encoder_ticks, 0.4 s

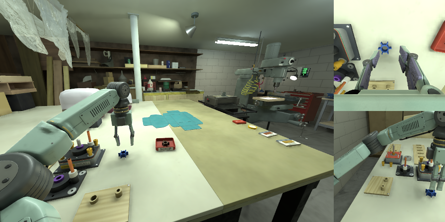R joints -39 116 74 73 67 111 -34, 762 -25 79, 0 -1 -100, -14 -99 1, 51. Torso joints 594. Base. Camera 243 -35 371, 89 -36 -28, -37 -93 0
1606,3373,2894,2877,2813,3311,1658,51,594,0,0,2048

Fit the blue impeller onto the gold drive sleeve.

1593,3374,2893,2882,2816,3312,1661,51,594,0,0,2048
